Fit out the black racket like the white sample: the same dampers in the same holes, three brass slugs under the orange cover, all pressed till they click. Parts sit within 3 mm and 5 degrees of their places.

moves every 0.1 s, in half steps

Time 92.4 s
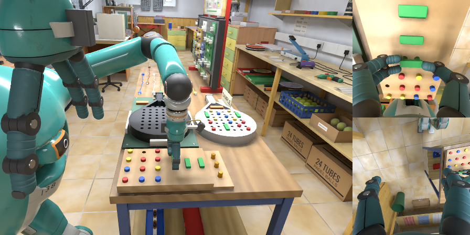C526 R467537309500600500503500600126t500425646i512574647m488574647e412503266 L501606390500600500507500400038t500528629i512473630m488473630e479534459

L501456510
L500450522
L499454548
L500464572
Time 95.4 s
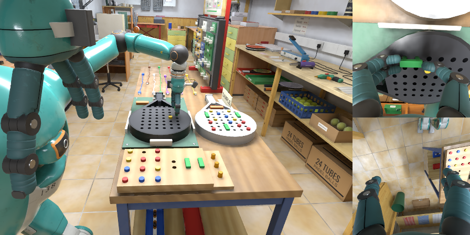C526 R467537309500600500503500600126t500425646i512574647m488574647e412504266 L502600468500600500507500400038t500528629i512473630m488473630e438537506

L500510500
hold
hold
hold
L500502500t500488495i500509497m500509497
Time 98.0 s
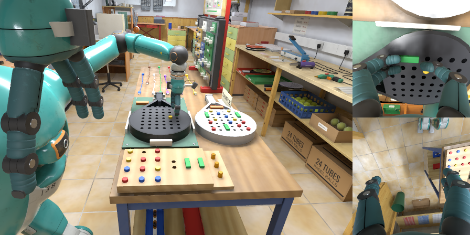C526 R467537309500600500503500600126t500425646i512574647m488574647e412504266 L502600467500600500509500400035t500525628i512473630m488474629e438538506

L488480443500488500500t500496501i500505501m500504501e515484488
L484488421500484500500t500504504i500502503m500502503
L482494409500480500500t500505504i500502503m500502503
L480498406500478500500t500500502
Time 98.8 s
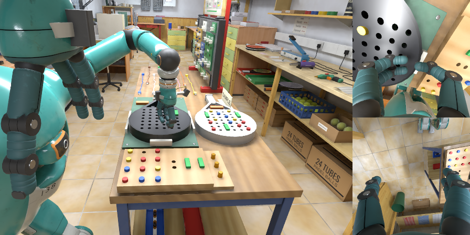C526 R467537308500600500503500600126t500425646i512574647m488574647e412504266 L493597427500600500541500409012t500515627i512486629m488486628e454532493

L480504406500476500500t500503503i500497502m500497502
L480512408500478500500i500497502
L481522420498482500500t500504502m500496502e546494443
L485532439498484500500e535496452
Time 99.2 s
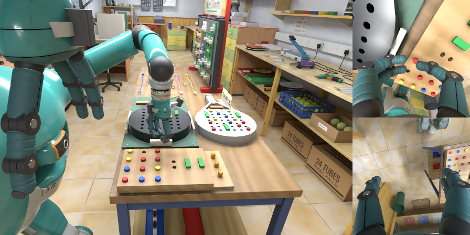C526 R467537308500600500503500600126t500425646i512574647m488574647e412504266 L489600410500600501553501415017t500517629i512484630m488484630e466530480

L492534465500490500500
L496530484500494500500
L500518496
L500506500
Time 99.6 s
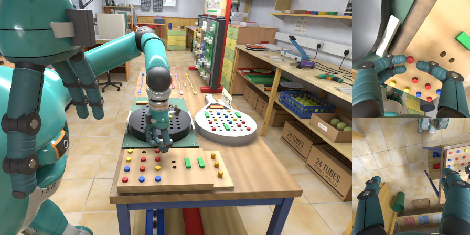C526 R467537309500600500503500600126t500425646i512574647m488574647e412504266 L488606405500600501558501418018t500518629i512483631m488483631e470531475

hold
L500500500
L500502500
L500508500
L500514500
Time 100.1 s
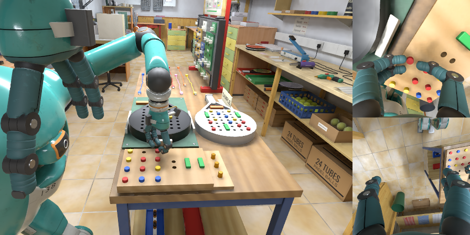C526 R467537309500600500503500600126t500425646i512574647m488574647e412504266 L488607405500600501558500418018t500518629i512483631m488483631e470531475

L500516500
L498516500498500500500t500495500i500504500m500504500
L498510500t500494500i500505500m500505500
L500504500i500505500m500505500
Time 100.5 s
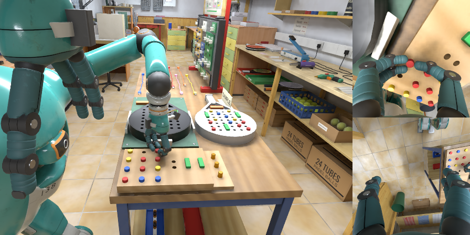C526 R467537309500600500503500600126t500425646i512574647m488574647e412504266 L488610405500600500558500418012t500515629i512486631m488486631e470533476

L500502500t500497500i500505500m500505500
Lt500497500i500505500m500505500
Lt500501499i500501499m500501499
Lt500498498i500502498m500503498
Lt500494495i500505496m500505496
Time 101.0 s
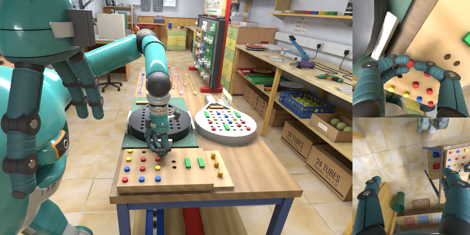C526 R467537309500600500503500600126t500425646i512574647m488574647e412504266 L488610405500600500558500418007t500513629i512489630m488489630e470533476

Lt500493496
Lt500493496i500506497m500506497
L500498500t500493497
L500490500
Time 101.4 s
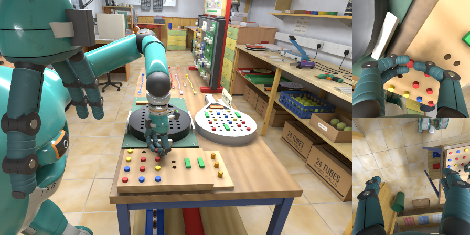C526 R467537309500600500503500600126t500425646i512574647m488574647e412504266 L488610405500600500558500418006t500512628i512489630m488489631e470533476

L502482500
L502474500
L500466502
L503460506
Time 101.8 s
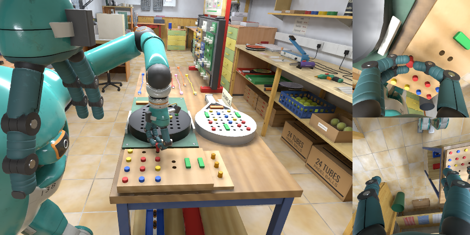C526 R467537308500600500503500600126t500425646i512574647m488574647e412504266 L488603406500600500558500418006t500512629i512489630m488489631e469531476

L507458511
L515460525
L520466538
L528474553e471494531
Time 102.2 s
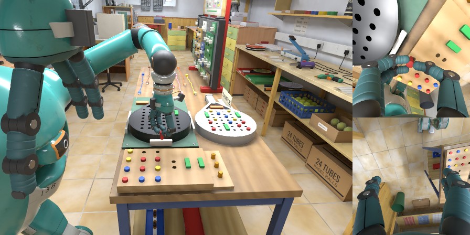C526 R467537308500600500503500600126t500425646i512574647m488574647e412504266 L491595412500600500558500418006t500512629i512489630m488489631e465529481

L535482567
L538490574
L541500580
L540508576
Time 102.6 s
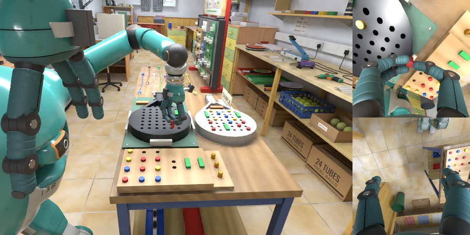C526 R467537309500600500503500600126t500425646i512574647m488574647e412504266 L499593427500600499558499418006t500512629i512489630m488489631e458530489

L535514567
L523518544502500500500m500507496
L512520523
L505514510
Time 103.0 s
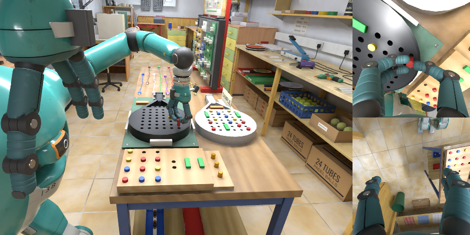C526 R467537309500600500503500600126t500425646i512574647m488574647e412504266 L505597437500600500558500418006t500512629i512489630m488489631e456533493

hold
hold
hold
L502500498t500490495i500510495m500510494
L502504498t500489494i500511494m500511493
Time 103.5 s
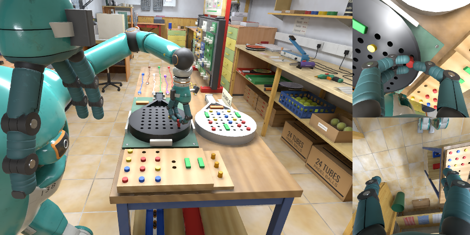C526 R467537309500600500503500600126t500425646i512574647m488574647e412504266 L505598437500600500558500418006t500512629i512489631m488489631e456534493

L500508498
L500510500t500489493e500494498
L500510500e500494498
L500510500
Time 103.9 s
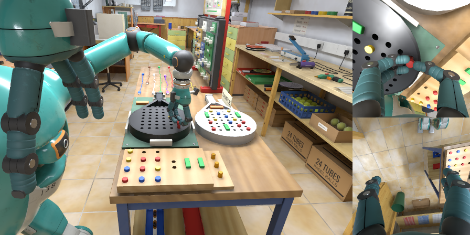C526 R467537309500600500503500600126t500425646i512574647m488574647e412503266 L505600437500600500558500418006t500512629i512489631m488489631e456533493

L500512500
L500510498
L500508498
L500508500
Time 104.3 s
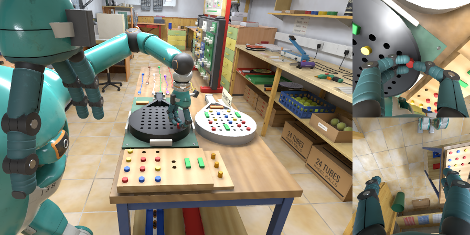C526 R467537309500600500503500600126t500425646i512574647m488574647e412504266 L505602437500600500558500418006t500512629i512489631m488489631e456534492

L500510500
L500510498
L500510498
L500510500
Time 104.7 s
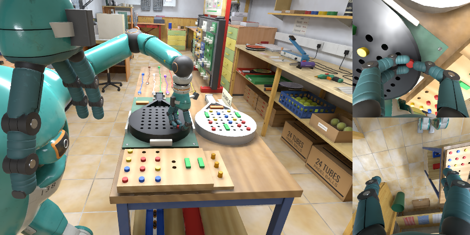C526 R467537309500600500503500600126t500425646i512574647m488574647e412504266 L505604437500600500558500418006t500512629i512489631m488489631e457535492

L500512500
L500516500
L500520500
hold
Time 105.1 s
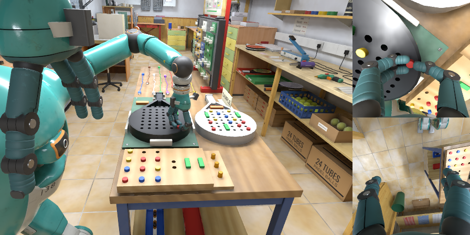C526 R467537309500600500503500600126t500425646i512574647m488574647e412503266 L506604437501600500558500418006t500512628i512489630m488489630e457535493

hold
L500508500t500490495i500509496m500509496
L500500500t500496498i500504499m500504499
L500498500t500501500i500499500m500499500
L500498500t500502500i500498500m500498500
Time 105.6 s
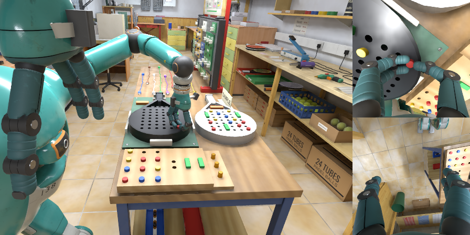C526 R467537308500600500503500600126t500425646i512574647m488574647e412504266 L506604437500600500558500418007t500513629i512489630m488488630e457535492

L500490500t500504500i500497500m500497500
L500482498t500504500i500496500m500496500
L494474485i500496500
L486472465m500497500
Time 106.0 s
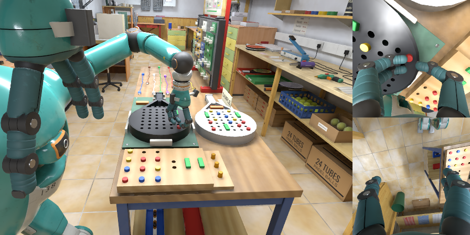C526 R467537309500600500503500600126t500425646i512574647m488574647e412504266 L504599434500600500558500418015t500517628i512484630m488484630e457534492

L477478440t500501501
L471488419t500501501i500499500
L466496405e537480452
L463500401e538476444
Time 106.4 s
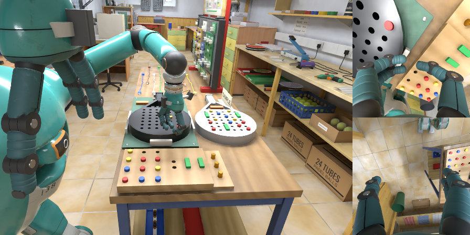C526 R467537309500600500503500600126t500425646i512574647m488574647e412503266 L497597416500600500558500418018t500518629i512483630m488483630e463530484

L463504403
L464510409
L470520423
L477530440
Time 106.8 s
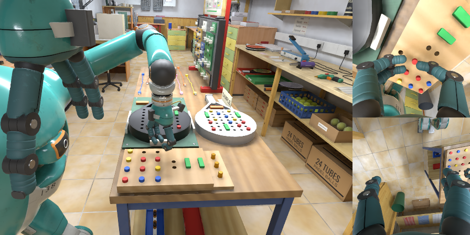C526 R467537308500600500503500600126t500425646i512574647m488574647e412503266 L491600399500600501558501418018t500518629i512483630m488483630e472528470

L486534463
L494532483
L498518496
L500506500
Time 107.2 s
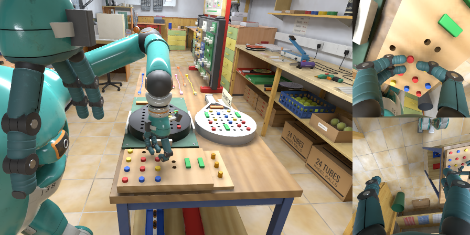C526 R467537309500600500503500600126t500425646i512574647m488574647e412504266 L489606394500600500558500418018t500518629i512483630m488483630e475531465

hold
hold
L500508500
L500516500
L498518500
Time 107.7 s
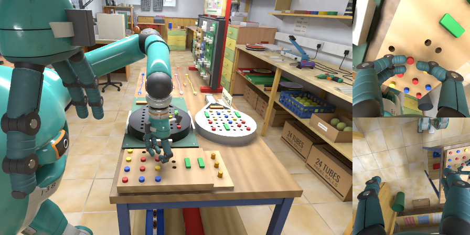C526 R467537309500600500503500600126t500425646i512574647m488574647e412504266 L489607394500600500558500418018t500518629i512483630m488483630e476532465

L500516500t500495500i500504500m500504500
L500512500m500505500
L500506500t500495500i500505500
Lt500497500i500505500m500505500
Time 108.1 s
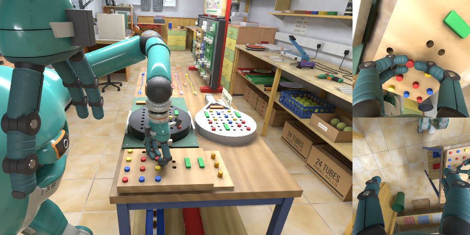C526 R467537308500600500503500600126t500425646i512574647m488574647e412504266 L489610394500600500558500418010t500514629i512486630m488486630e476533465

Lt500497500i500505500m500505500
Lt500501500i500500499m500500499
Lt500498497i500502498m500502498
Lt500494495i500504497m500504497
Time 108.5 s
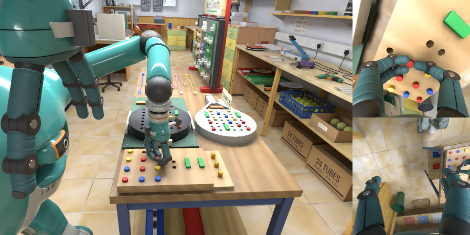C526 R467537309500600500503500600126t500425646i512574647m488574647e412504266 L489610394500600500558500418008t500513629i512488630m488488630e476533465

Lt500493495i500506497m500506497
Lt500494497
Lt500493497m500506497
L500492500i500506497
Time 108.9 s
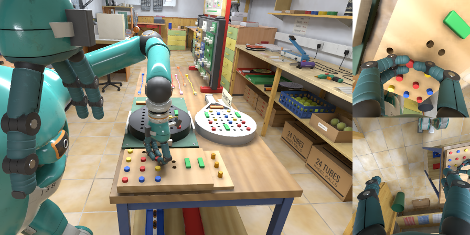C526 R467537309500600500503500600126t500425646i512574647m488574647e412504266 L489610394500600500558500418006t500512628i512489630m488489630e476533465

L500480500e494486501
L500472500e492480499
L500466500
L497456508
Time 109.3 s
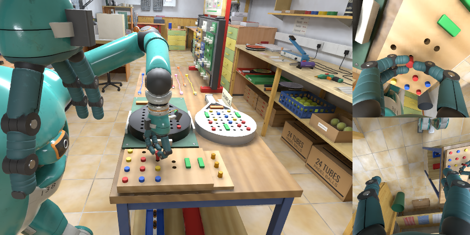C526 R467537308500600500503500600126t500425646i512574647m488574647e412504266 L488603394500600500558500418006t500512629i512489630m488489630e475530466

L492450519
L482454536
L474464555
L465476572500500500500
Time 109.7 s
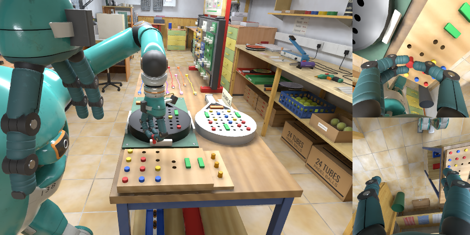C526 R467537308500600500503500600126t500425646i512574647m488574647e412504266 L484594404500600500558500418006t500512629i512489630m488489630e468526474

L461488585e438498577
L457494591
L458500593
L459508587
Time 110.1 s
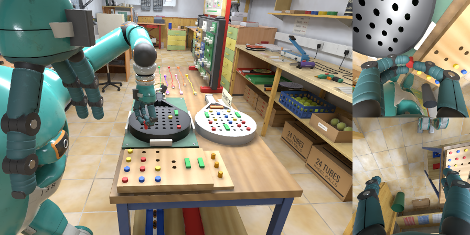C526 R467537308500600500503500600126t500425646i512574647m488574647e412504266 L476593422500600499558499418006t500512629i512489630m488489630e452528493

L464512576
L475518553
L487522528
L495516511
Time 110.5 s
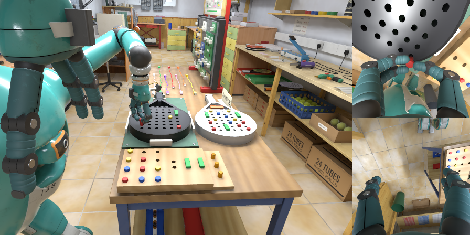C526 R467537309500600500503500600126t500425646i512574647m488574647e412504266 L470597434500600500558500418006t500512629i512489630m488489630e441532503

hold
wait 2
L500502500t500491495i500510495m500510495
L500504500t500490494i500511494m500511494
L500508498t500489494
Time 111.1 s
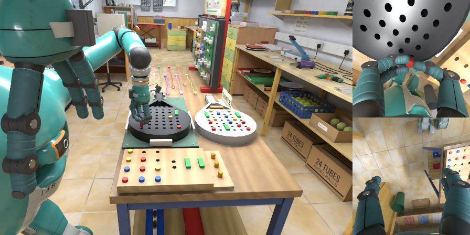C526 R467537309500600500503500600126t500425646i512574647m488574647e412504266 L470598434500600500558500418006t500512629i512489630m488489630e441533503

L502510498m500511493
L502512500i500511493
L500510500t500488493
L500508500
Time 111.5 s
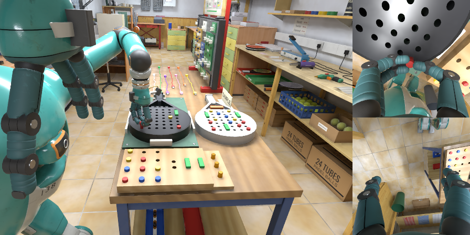C526 R467537309500600500503500600126t500425646i512574647m488574647e412504266 L470600434500600500558500418006t500512629i512489630m488489630e441533502

L500510498
L500510498
L500510500
L502510500
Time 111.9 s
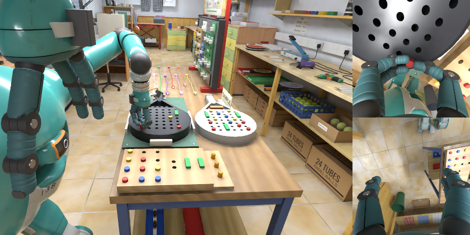C526 R467537309500600500503500600126t500425646i512574647m488574647e412504266 L470602434500600500558500418006t500512629i512489630m488489630e442534502

L502508498
L500508498
L500512500
L500512500
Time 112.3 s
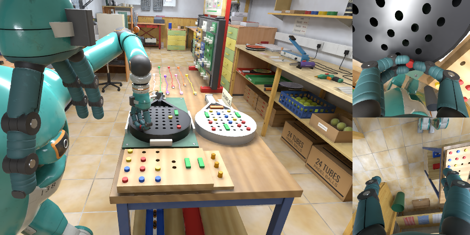C526 R467537309500600500503500600126t500425646i512574647m488574647e412504266 L471604434500600500558500418006t500512629i512489630m488489630e442534502

L500514500
L500518500
hold
L502500500500500500500
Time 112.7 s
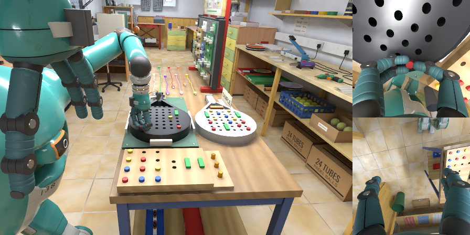C526 R467537308500600500503500600126t500425646i512574647m488574647e412504266 L471605434501600500558500418006t500512628i512488629m488489629e443534502

L500500500
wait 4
Lt500489493i500510495m500510495
L498500500t500495497i500505498m500505498
Lt500501500i500499500m500499500
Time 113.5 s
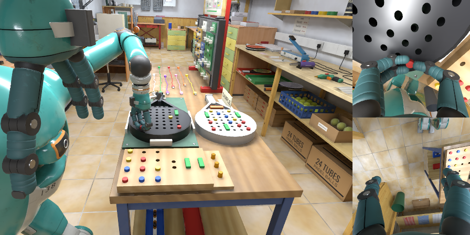C526 R467537309500600500503500600126t500425646i512574647m488574647e412504266 L471604434501600500558500418006t500512629i512488630m488489630e443534502

L498498500t500502500i500498500m500498500
L498490500t500503500i500497500m500497500
L502482498t500500499i500499500m500499500
L513474489500504500500t500503500i500497500m500497500
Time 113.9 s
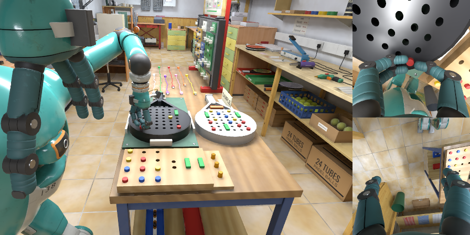C526 R467537309500600500503500600126t500425646i512574647m488574647e412504266 L471602434501600500558500418011t500514629i512486630m488487630e442534502

L525472473500510500500t500511500i500489500m500489500
L547480453500514500500t500518501i500482501m500482501
L564488437500520500500
L571496428500524500500t500509500m500491500e579490431
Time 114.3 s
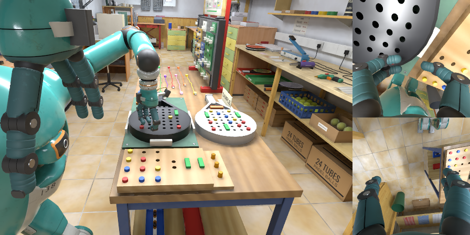C526 R467537309500600500503500600126t500425646i512574647m488574647e412504266 L480598424500600500549500413040t500529629i512472631m488472631e454532494

L572500424500526500500i500497500e576492423
L572500424500528500500
L574502424500530498500
L575504426500528498500
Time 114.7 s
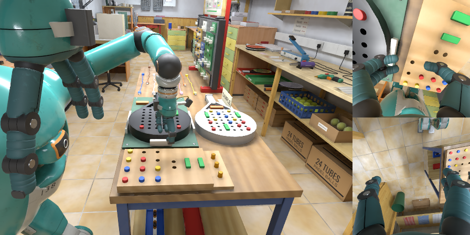C526 R467537309500600500503500600126t500425646i512574647m488574647e412503266 L494597409500600501532501405047t500533629i512469631m488469631e470532476

L571508428500526500500
L561520435498522500500
L551532448498518498500
L533536468500512498500
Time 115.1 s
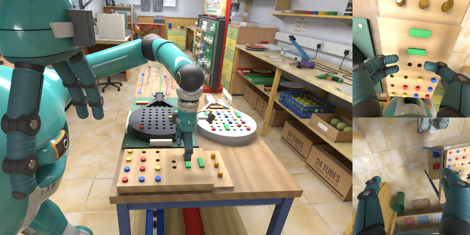C526 R467537308500600500503500600126t500425646i512574647m488574647e412503266 L510602392499600500512501401047t500533629i512469631m488469630e479536460

L515532486500508498500e508508483
L504518496e502504498
L500506500e500502502
hold
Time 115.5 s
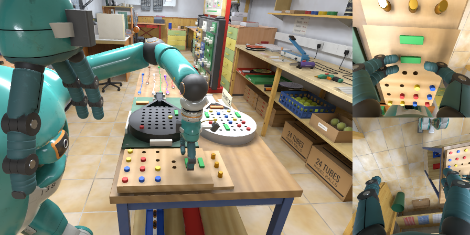C526 R467537309500600500503500600126t500425646i512574647m488574647e412503266 L512606390500600500508500400047t500533629i512469631m488469630e481538458

hold
L500510500
L500516500
L498518500
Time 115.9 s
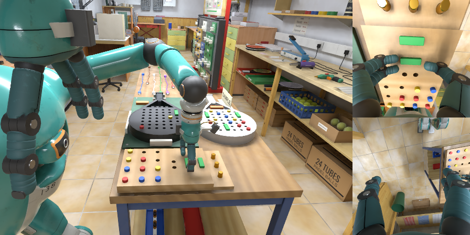C526 R467537308500600500503500600126t500425646i512574647m488574647e412503266 L512608391500600500508500400047t500533629i512469631m488469630e481539458

L498516500
L498510500
hold
hold
